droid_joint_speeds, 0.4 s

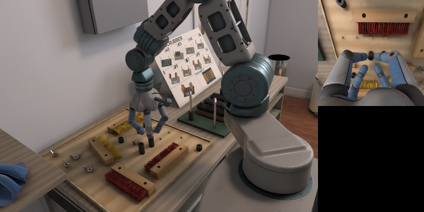R joints 44 -54 19 124 0 38 -32, 495 -59 79, 0 0 -100, 74 67 -1, 32, tips 0 -25 158, 26 0 158, 0 25 157, -26 0 157. Torso joints 579. Base. Camera -45 499 584, 58 -67 -47, -78 -62 -8

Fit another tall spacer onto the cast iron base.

[-0.01, 0.00, 0.09, 0.01, 0.00, -0.10, 0.00, 0.80, 0.000, 0.000, 0.000, 0.000, 0.000, 0.000, 0.000, 0.000, 0.000, 0.000, 0.000, 0.000, 0.000, 0.000, 0.000, 0.000]
